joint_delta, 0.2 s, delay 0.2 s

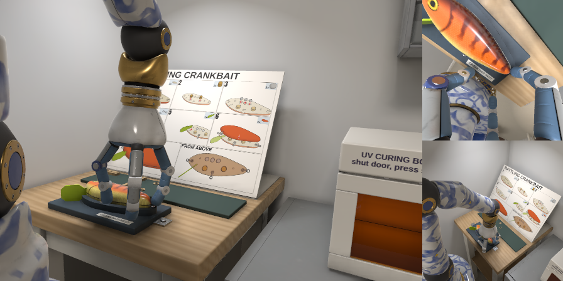R joints 1 -1 -33 136 2 51 85, 280 -142 44, -6 9 -99, -52 -85 -5, 72, tips 0 -44 146, 39 23 147, -38 22 146. Torso joints 449. Camera -202 -135 229, 95 -26 -18, -26 -97 4

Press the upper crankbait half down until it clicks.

R501481502477486538512499t500500499i500500500m500500500
